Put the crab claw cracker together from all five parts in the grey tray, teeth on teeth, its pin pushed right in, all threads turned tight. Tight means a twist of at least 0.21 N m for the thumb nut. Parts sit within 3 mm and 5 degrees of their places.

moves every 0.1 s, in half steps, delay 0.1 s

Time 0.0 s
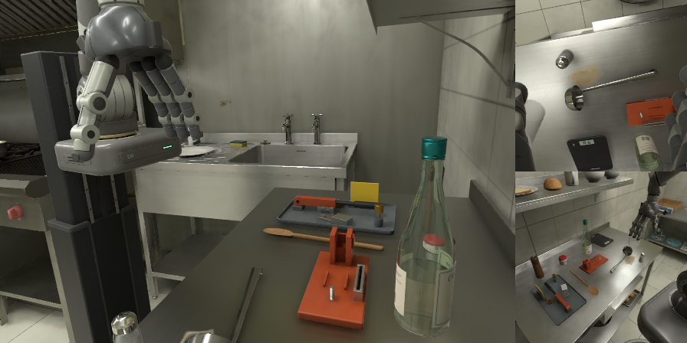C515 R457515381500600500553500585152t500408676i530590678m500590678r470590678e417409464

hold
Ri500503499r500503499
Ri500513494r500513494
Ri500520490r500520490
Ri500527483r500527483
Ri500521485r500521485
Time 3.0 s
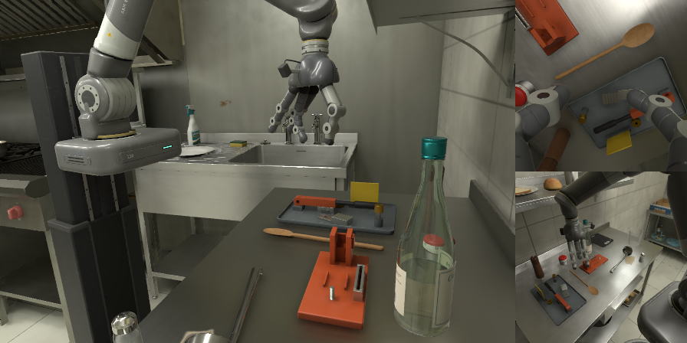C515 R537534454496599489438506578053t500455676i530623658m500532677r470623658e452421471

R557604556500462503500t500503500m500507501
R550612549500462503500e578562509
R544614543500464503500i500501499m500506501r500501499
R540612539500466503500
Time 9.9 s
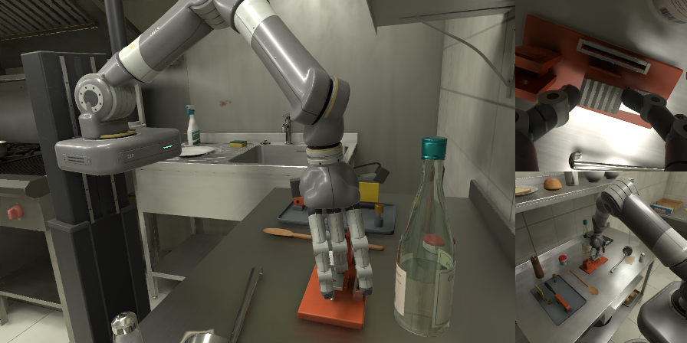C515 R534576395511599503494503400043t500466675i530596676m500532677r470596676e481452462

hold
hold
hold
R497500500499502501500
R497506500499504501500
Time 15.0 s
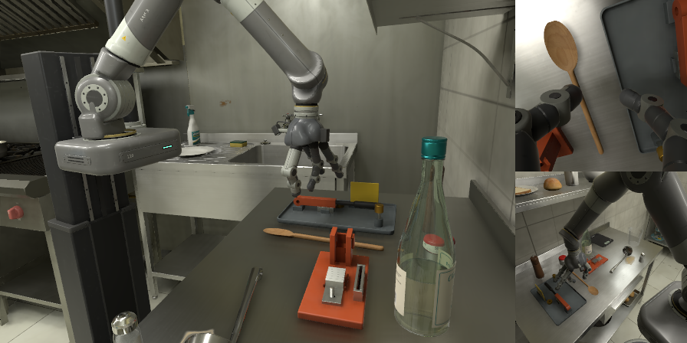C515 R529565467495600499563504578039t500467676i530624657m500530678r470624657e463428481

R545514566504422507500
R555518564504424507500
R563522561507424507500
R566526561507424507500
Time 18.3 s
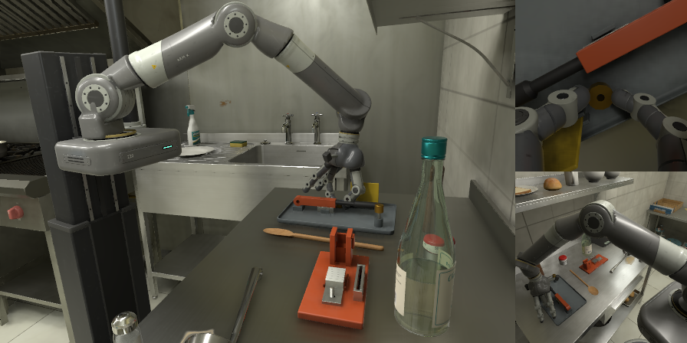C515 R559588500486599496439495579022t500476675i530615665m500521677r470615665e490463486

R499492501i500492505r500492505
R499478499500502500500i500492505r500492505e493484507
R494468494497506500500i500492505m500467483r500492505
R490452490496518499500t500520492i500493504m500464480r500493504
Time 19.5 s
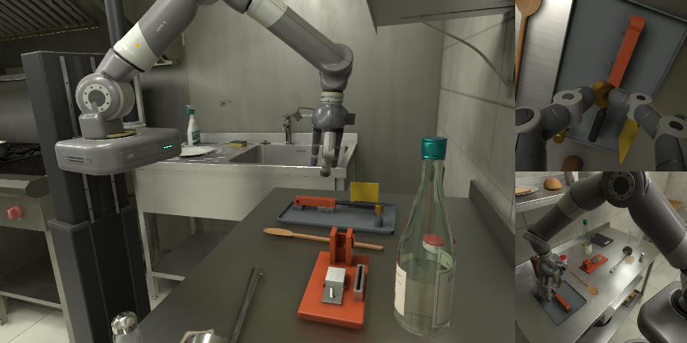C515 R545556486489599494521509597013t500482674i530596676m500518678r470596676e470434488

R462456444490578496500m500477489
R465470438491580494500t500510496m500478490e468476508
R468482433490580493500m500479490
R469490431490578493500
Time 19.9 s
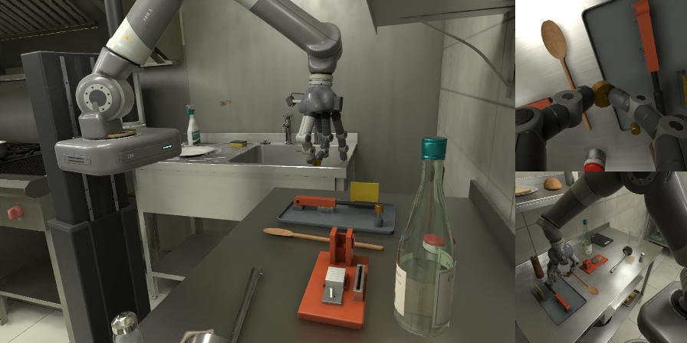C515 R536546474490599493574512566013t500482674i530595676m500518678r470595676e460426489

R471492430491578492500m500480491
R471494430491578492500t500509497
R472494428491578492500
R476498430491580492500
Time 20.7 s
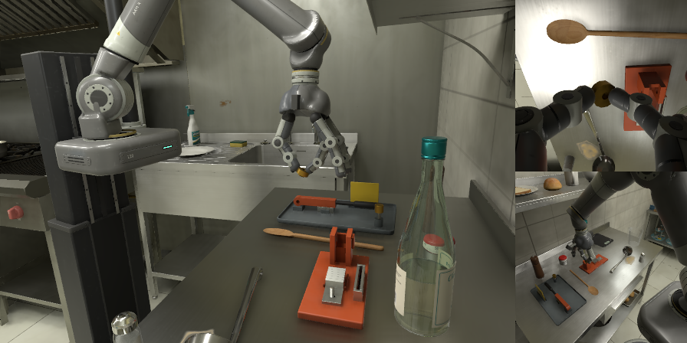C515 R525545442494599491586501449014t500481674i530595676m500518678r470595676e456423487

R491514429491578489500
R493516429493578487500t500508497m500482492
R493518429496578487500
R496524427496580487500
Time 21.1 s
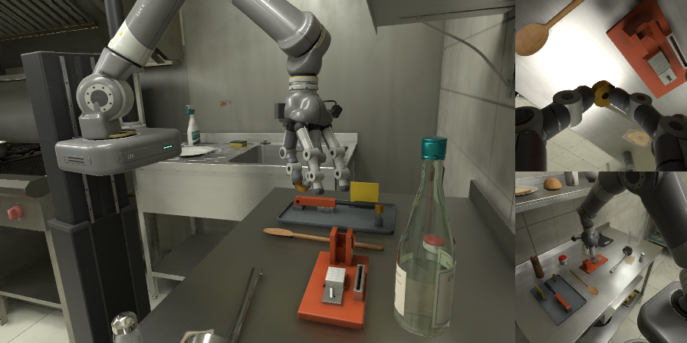C515 R523549424496599489533491406014t500481674i530595676m500518678r470595676e464428486

R503530428494580489500
R509536428494578489500
R515544428494578486500
R516548423496578485500
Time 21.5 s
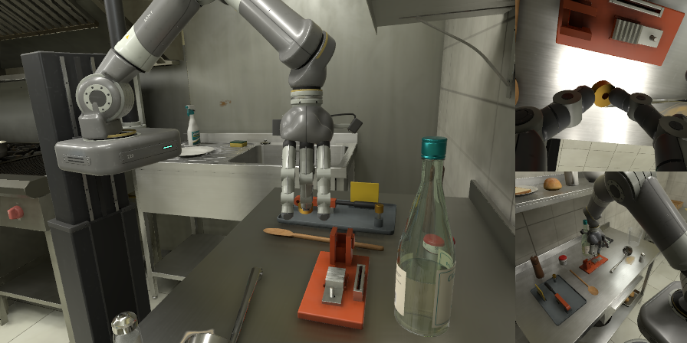C515 R523555410497599488478488403014t500481674i530595676m500518678r470595676e472436483

R517548425497578486500
R516548429496576487500e549572475
R515550433496570487500e544572475
R513548446497556489500e532562476
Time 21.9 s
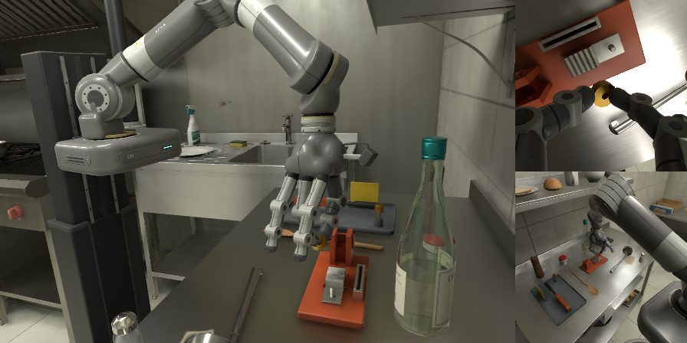C515 R527566393498599487425490434014t500481674i530595676m500519678r470595676e483452477

R509542459498542490500e522550480
R507532476498526493500e514534488
R503522491497510497500e506514494
R501512499499502499500e501504499
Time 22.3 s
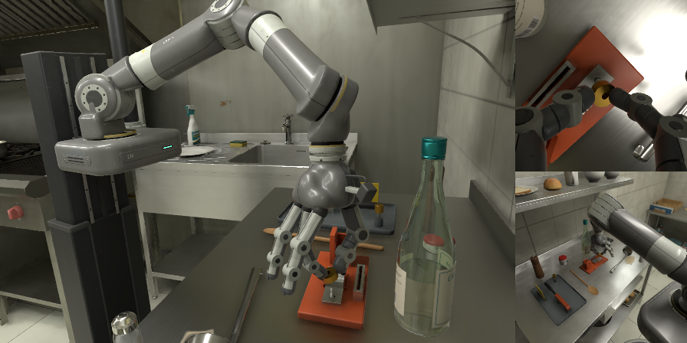C515 R529576383500599486407495464014t500481674i530595676m500519678r470595676e489464472

R500504500
hold
hold
hold
hold
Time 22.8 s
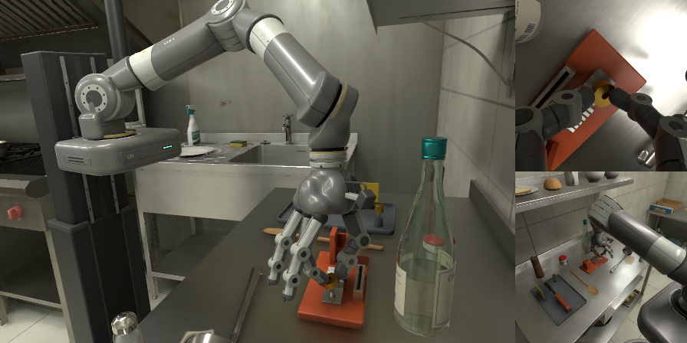C515 R530577383500599486407495465014t500481674i530595676m500519678r470595676e489464472

R500498506
R503496514
R506496525
R509498534
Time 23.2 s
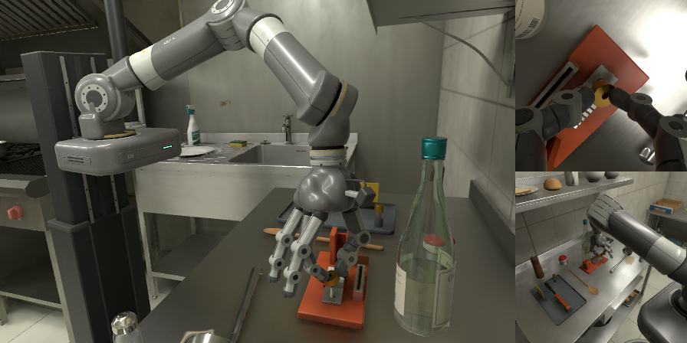C515 R530577385500599486407495465014t500481674i530595676m500519678r470595676e489464473

R510500538
R510502538
R507504530
R506504523
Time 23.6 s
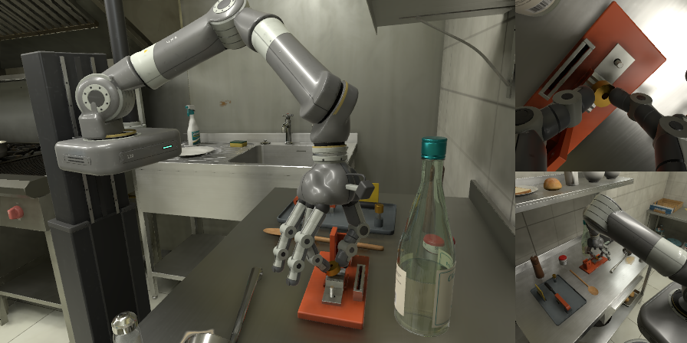C515 R532577394500599486407495465014t500481674i530595676m500519678r470595676e489462479

R503504514
R502504507
R500502503
hold
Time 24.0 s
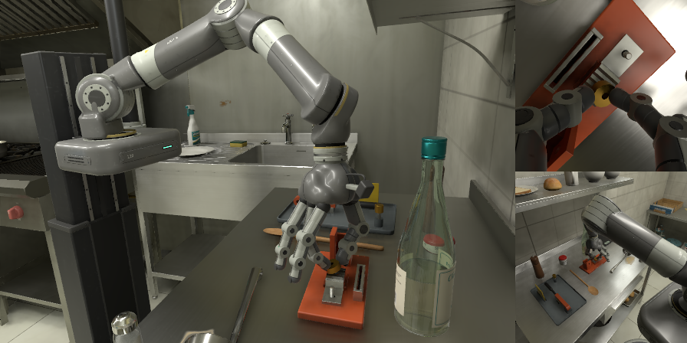C515 R533578396500599486407495465014t500481674i530595676m500519678r470595676e489462481

Rt500504498i500508496m500488494r500508496
Rt500494500i500517491m500501498r500517491
Rt500488501i500522487m500510500r500522487
Rt500488502i500522485m500512501r500522484
Rr500513489
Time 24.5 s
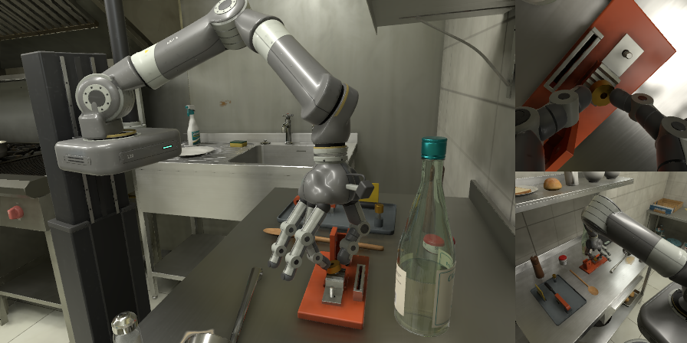C515 R533578396500599486407495465021t500476675i530611668m500521677r470611668e489462481

Rt500496501m500504501r500508494
Rt500499500m500501500
hold
hold
R500506500500502500500
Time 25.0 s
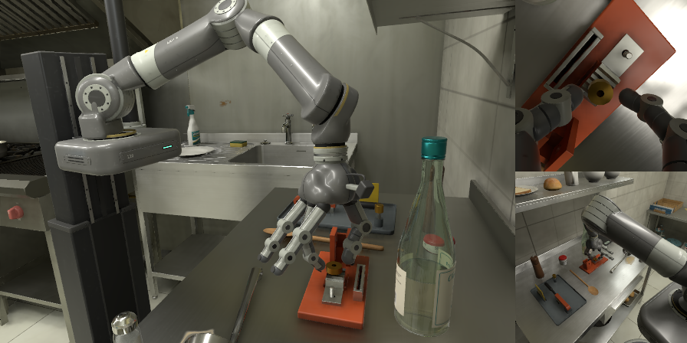C515 R533578396500599486407495465038t500468676i530624658m500530678r470625657e489462481

R501512499500504500500
R501512499
R500510500499502501500t500504500m500496500
R500506500t500507500m500493500
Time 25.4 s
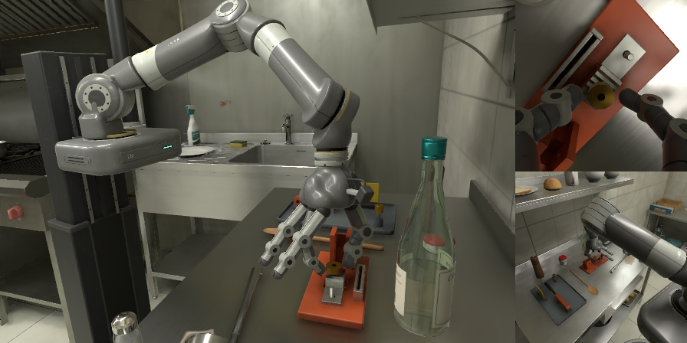C515 R533580396500599486406495467038t500468676i530624658m500530678r470625657e490464481

Rt500507498i500499501m500490497r500498502
R500502500t500517494i500495504m500476491r500494505
Rt500525490i500493506m500464483r500493506
Rt500523491i500492506m500469486r500492506
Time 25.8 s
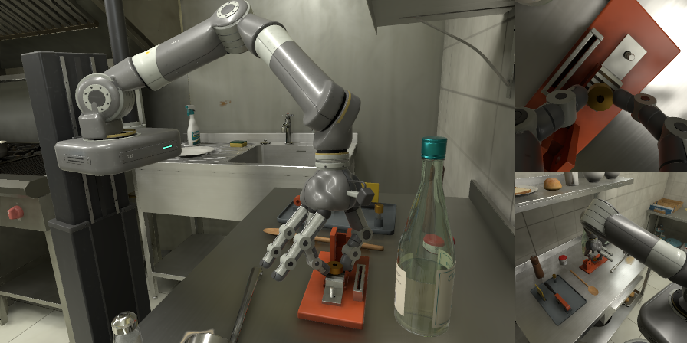C515 R534581396499599485406495467023t500474675i530621660m500521676r470621660e491465481

Rt500525490i500492506m500467484r500492506
Rt500526489i500492506m500465483r500492506
Ri500492505r500492505
Ri500492505r500492505
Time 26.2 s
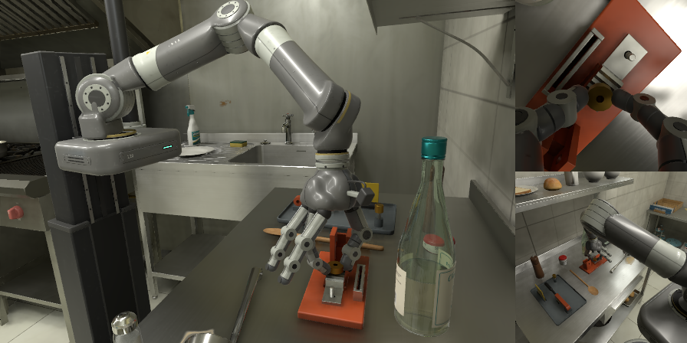C515 R534581396500599485406495467022t500475675i530612667m500520676r470612667e491465481

R497496497i500492505r500492505
R496490496i500492505r500492505
R493486485i500493504r500492504
R490486473i500496502r500493503
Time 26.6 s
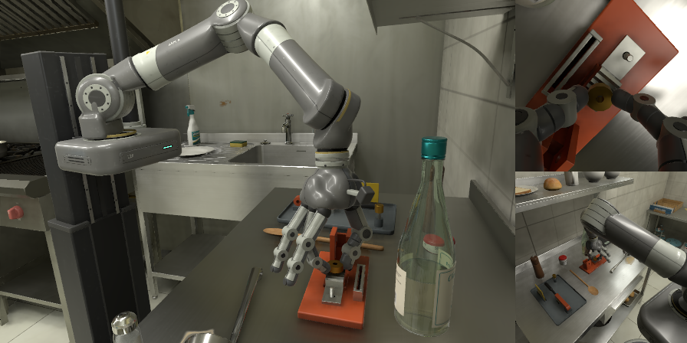C515 R533580396499599485406495467022t500475675i530602674m500520676r470602673e490465481

R490490465501500499500
R490494459i500498501r500497502
R488496461
R491500469
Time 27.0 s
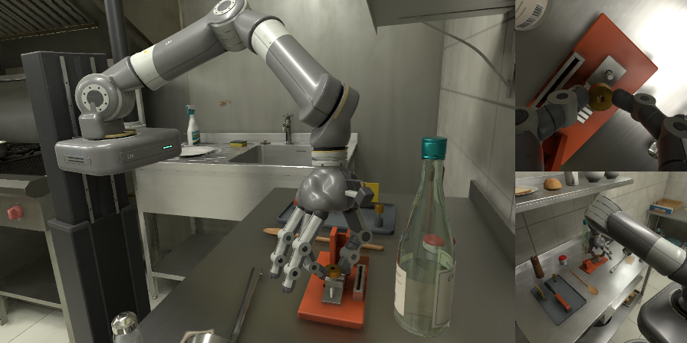C515 R531578387500599486406495467022t500476675i530598675m500521676r470596676e490464476

R494502480
R497502489
hold
hold
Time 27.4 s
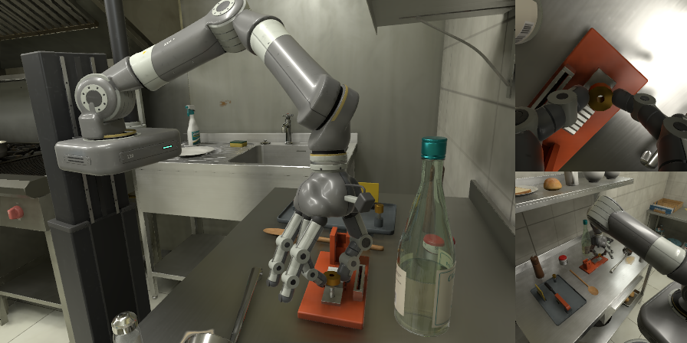C515 R530578383500599486406495467022t500476675i530598676m500521676r470595677e490465472

hold
R499502499
R499504499
R500506500503500500500
R500508500
R499508499500500500500
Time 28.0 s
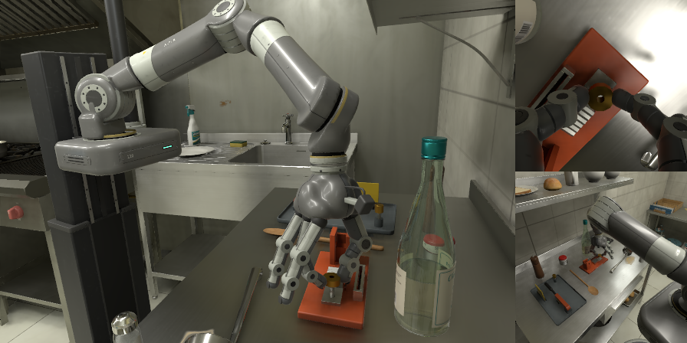C515 R530580383500599487406496467022t500476675i530598676m500521676r470595677e490466470

R500510500
R500510500
R499510499
R500508500
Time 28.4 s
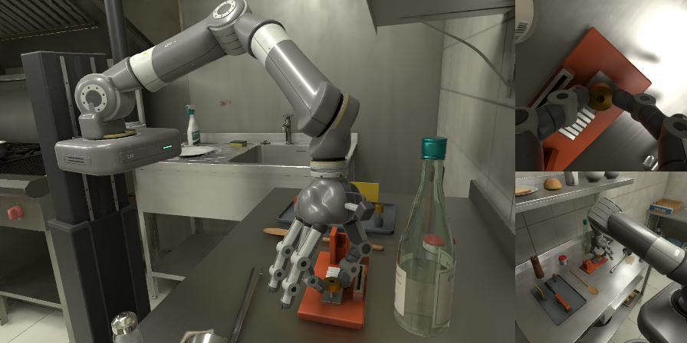C515 R530582383500599487406495467022t500476675i530598676m500521676r470595677e490467470

R500508500
R500506500
R500506500
hold
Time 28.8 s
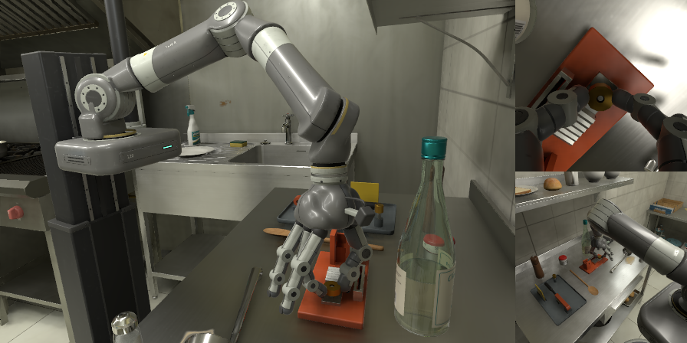C515 R530583383500599487406495467022t500476675i530598676m500521676r470595677e491468470

R500504500
hold
R500500500
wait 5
R499502499t500518493m500474489
Rt500505499m500492498
Rt500499500m500501500
Rt500498500m500502500
Rt500497500m500502500
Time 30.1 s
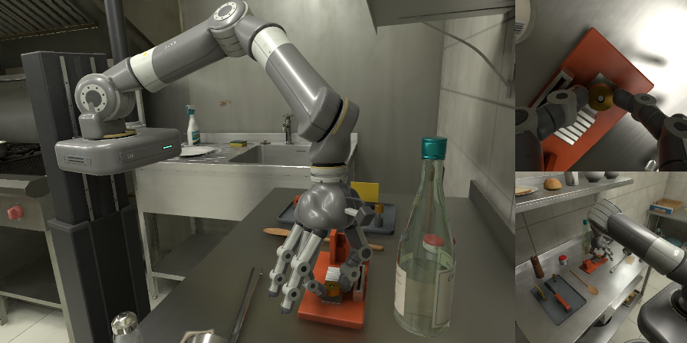C515 R530583383500599487406496467025t500474675i530598676m500522677r470595677e491468470

hold
Rm500501500
R500498500
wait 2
R501490501506500503500i500505497m500501500r500505497
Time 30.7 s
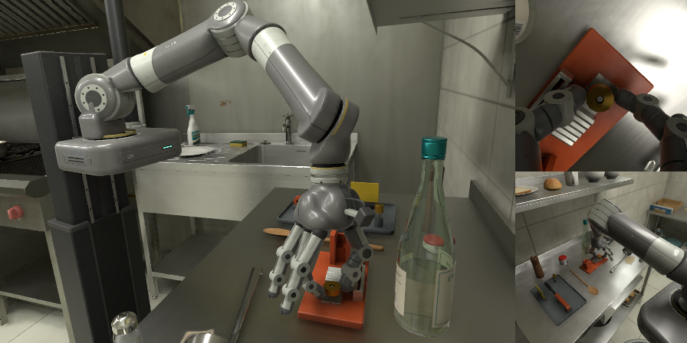C515 R530584383500599487406495467030t500471675i530598676m500525677r470595677e491468470

R500480500511500508500t500503501i500527481m500498501r500530480
R500476497514494508500t500510501m500490501
R500478497514488508500t500511501
R501486499509486506500t500504499i500506495m500495499r500506495
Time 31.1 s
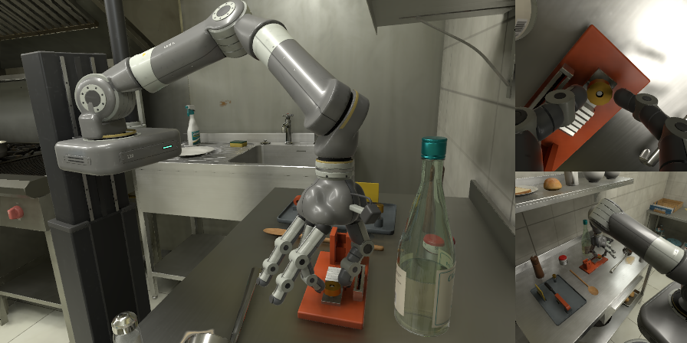C515 R529580383496600493407494465025t500474676i530618662m500522678r470618662e490468466

R501496499503484503500t500513495i500497503m500483493r500497503
R500500500501484501500t500504499i500501500m500495499r500500499
R500500500501486499500t500510497i500496504m500486495r500498502
R500500500501486499500t500498502i500502498m500507503r500503497
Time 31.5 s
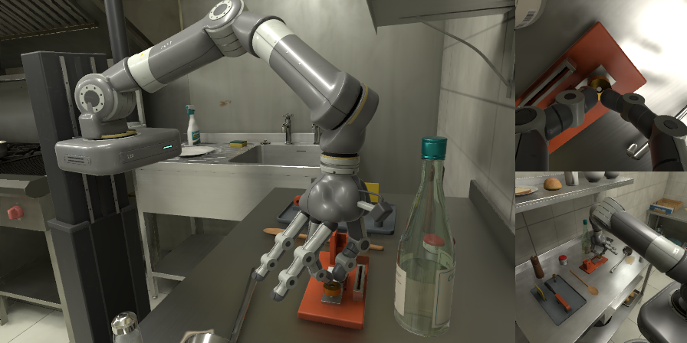C515 R530578383493600497412492454000t500485674i530622659m500508674r470622659e489468463

R500500500500484500500m500507503r500502498
R500500500500484500500i500503497
R499500501500486500500i500505496
R497502500500486500500r500503497
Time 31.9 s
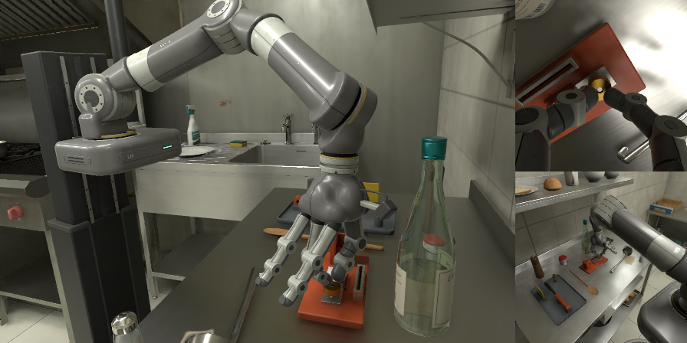C515 R530578383494600496418493443006t500484675i530621660m500514677r470621660e488466462

R500504500500486500500i500503497r500503497
R500508500500492500500r500503497
R500510500500506500500r500503497
R500508500500548500500r500503497
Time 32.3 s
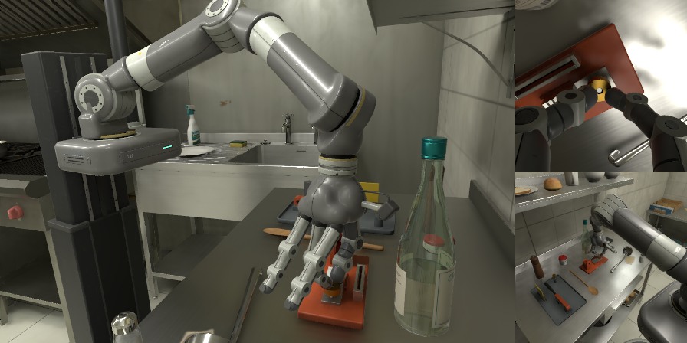C515 R530579383494600496423493437007t500484675i530625657m500514678r470619662e488466462

R500510500500590500500r500503497
R500510500500608500500t500499501r500503497
R500510500500612500500
R500510500500612500500t500498501r500505496
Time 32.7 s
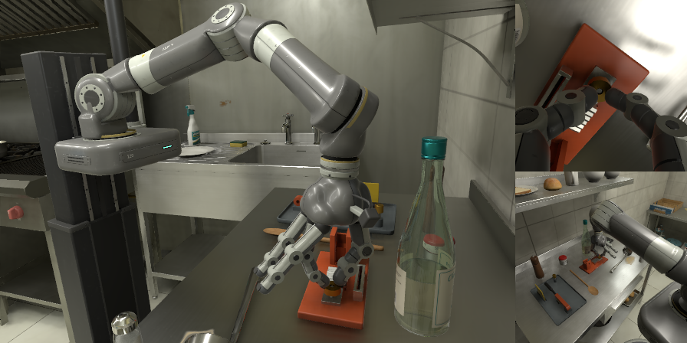C515 R530579383493600499401493488007t500484675i530625656m500514677r470616664e490472463

R500510500500612503500
R500510500501612501500m500500501r500506495e514546508
R499508499500604500500r500505496
R499502499500564500500t500497501r500504496
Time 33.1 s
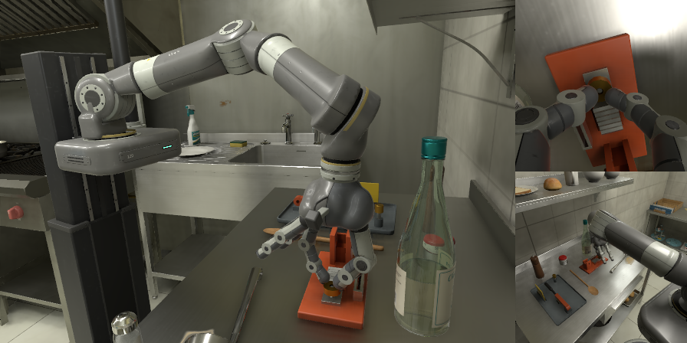C515 R530579383495600505427493567007t500484675i530625656m500514678r470620661e493480465

R500496500500514500500m500501501
R500494500500456500500
R500494500500410500500t500499500
R500496500500392500500t500501500r500501499
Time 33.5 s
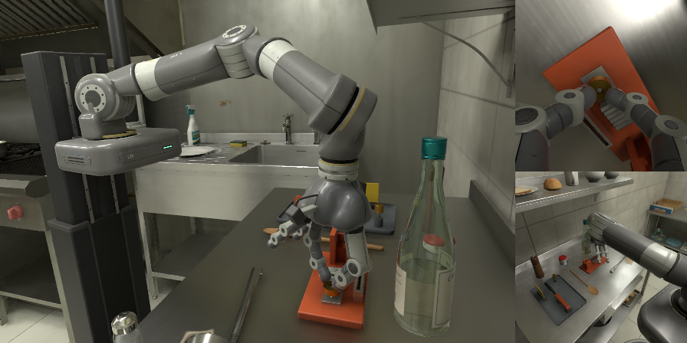C515 R530579383496600505435493576009t500482676i530625656m500515679r470624658e494480465

R501500501500390500500
R500500500499390501500m500500499
R500498500499390501500
R499500501500390500500
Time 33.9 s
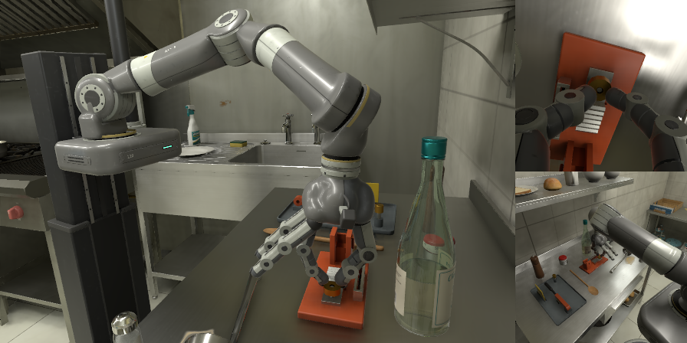C515 R530579383493600500400493501009t500483676i530625656m500515678r470625657e491472464

R499504501500400500500
R500508500500438500500e493486496
R500510500500488500500
R499510501500548500500
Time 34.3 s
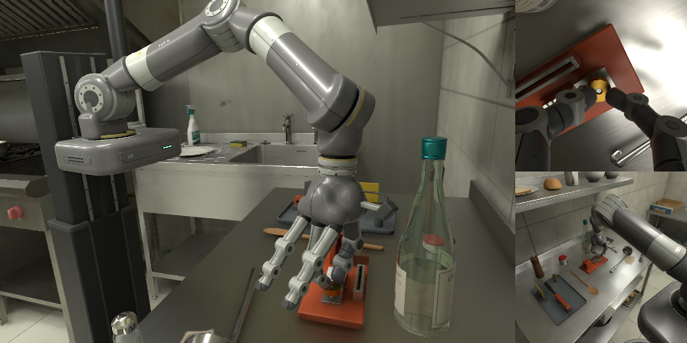C515 R530579383495600495423493436008t500483676i530625656m500515678r470625657e488466462

R500510500501594501500
R499510499501610501500m500500501
R499510499500614500500
R499510499499614501500t500498501
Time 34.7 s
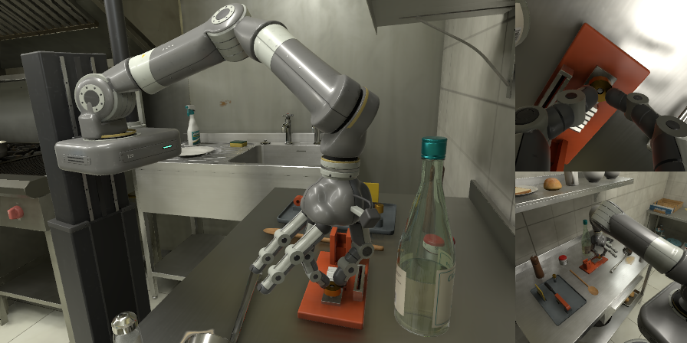C515 R530579383493600499401493487007t500484675i530625656m500515677r470625657e491472463

R499510499500612503500
R499510499501612501500
R499508499500606500500e511538511
R499502499500566500500
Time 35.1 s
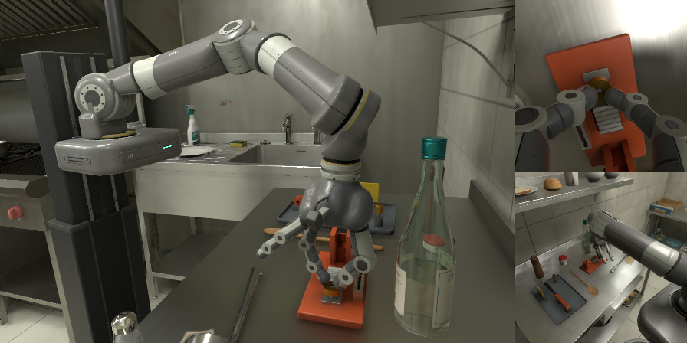C515 R530579383495600505426493567007t500484676i530625656m500514678r470625657e493479464

R500496500500514500500
R500494500500456500500
R500494500500412500500t500499500
R500496500500394500500t500500499
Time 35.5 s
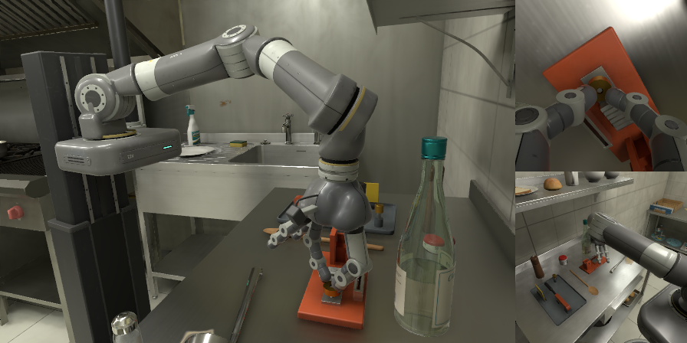C515 R530579383495600505435493576008t500483676i530625656m500515678r470625657e494480465

R501500501500390500500
R500500500500390500500t500501500
R500498500500390500500
R500500503500390500500
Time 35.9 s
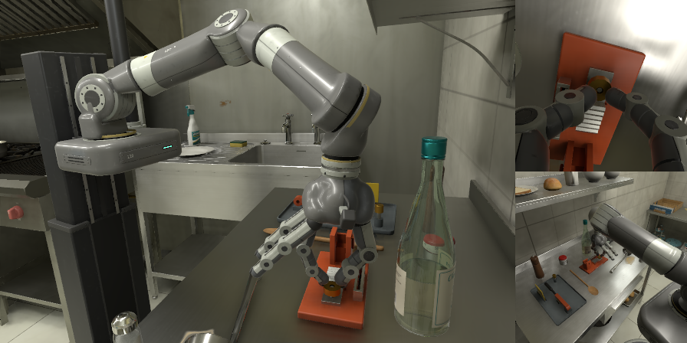C515 R530579383493600500400493501008t500483676i530625656m500515678r470625657e491472463

R499504501500398500500e487470496
R500508500500440500500
R500510500500488500500
R500510500500546500500
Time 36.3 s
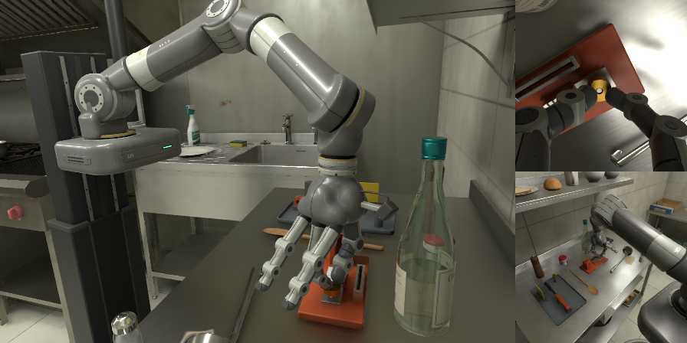C515 R530579383495600496423493437008t500484676i530625656m500515678r470625657e488466462

R500510500500592500500
R500510500500610500500
R500510500500614500500t500499500
R500510500501614501500
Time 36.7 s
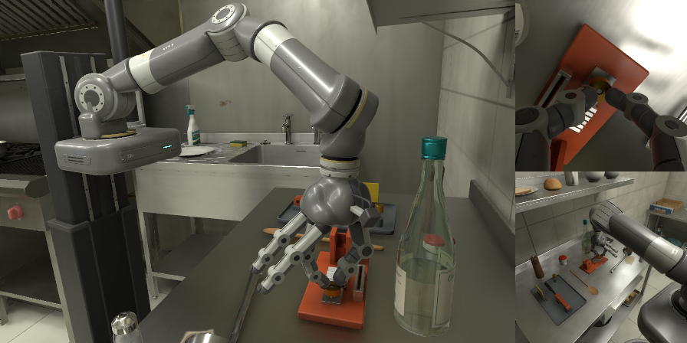C515 R530579383493600499401493487007t500484676i530625656m500515678r470625657e491472463

R500510500501614501500
R500510500500614500500
R500510500500604500500
R500510500500564500500
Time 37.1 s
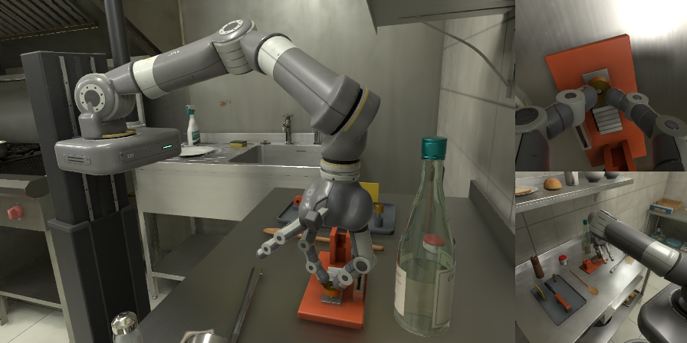C515 R530580383495600505426493567007t500484676i530625656m500515678r470625657e493479465

R501510499500524500500
hold
hold
R500502500
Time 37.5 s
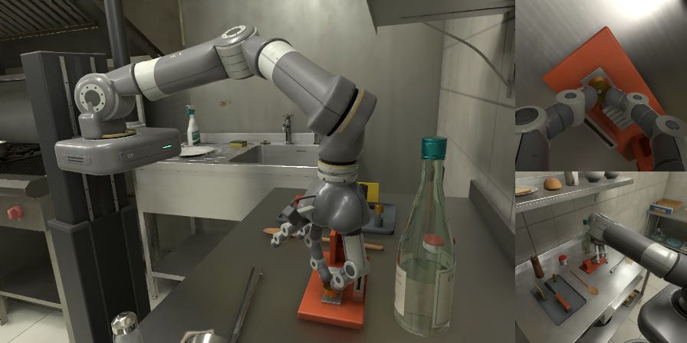C515 R529580383496600506448493585008t500484675i530625656m500515678r470625657e494482465

R500496500500492500500t500498501
R500496500500454500500t500499501e497490500
R500496500500412500500
R501496501500392500500
